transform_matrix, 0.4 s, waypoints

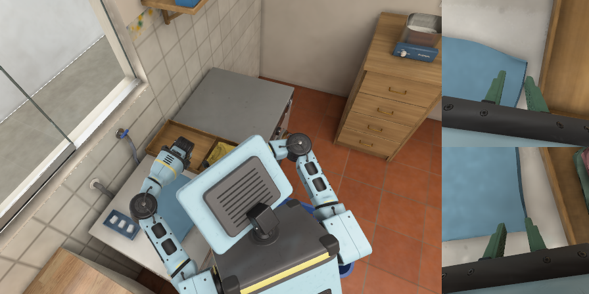R 472 100 913, 17 34 -93, 58 -80 -18, 33. L 633 207 913, 10 32 -94, 60 -77 -19, 34. Base. Camera -86 140 2023, 56 -13 -82, -35 -93 -10
right matrix: 0.798 0.578 0.171 0.472 0.503 -0.795 0.339 0.100 0.331 -0.184 -0.925 0.913; gripper: 0.033
left matrix: 0.790 0.604 0.103 0.633 0.550 -0.773 0.316 0.207 0.271 -0.193 -0.943 0.913; gripper: 0.034
base: 0.000 0.000 0.000

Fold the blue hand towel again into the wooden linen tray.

right matrix: 0.797 0.581 0.164 0.474 0.508 -0.792 0.338 0.099 0.326 -0.187 -0.927 0.869
left matrix: 0.790 0.605 0.104 0.633 0.550 -0.773 0.315 0.206 0.271 -0.191 -0.943 0.870
base: 0.000 0.000 0.001
